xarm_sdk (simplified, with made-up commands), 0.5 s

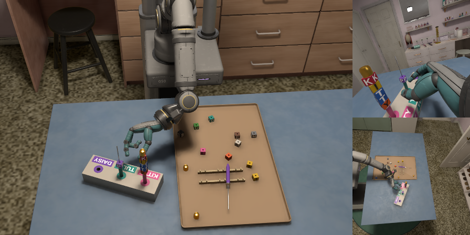R 604 -145 945, 82 -31 -48, -33 -94 5, 14, tips 12 21 105, 13 58 106, 5 37 62. Base. Camera 1356 -87 1852, -70 6 -71, 8 100 0
arm.set_servo_cartesian([603.7, -144.6, 945.3, 174.2, -60.9, -14.2])
arm.set_gripper_position(143)
arm.move_thumb(12.5, 21.2, 104.7)
arm.move_index(13.1, 58.0, 105.6)
arm.move_middle(5.4, 36.7, 61.7)
base.move(0.0, 0.0, 0.0)

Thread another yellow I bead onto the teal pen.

arm.set_servo_cartesian([606.3, -2.0, 929.9, 175.7, -54.4, -4.9])
arm.set_gripper_position(141)
arm.move_thumb(12.4, 21.4, 104.7)
arm.move_index(13.1, 57.9, 105.6)
arm.move_middle(5.4, 36.4, 61.8)
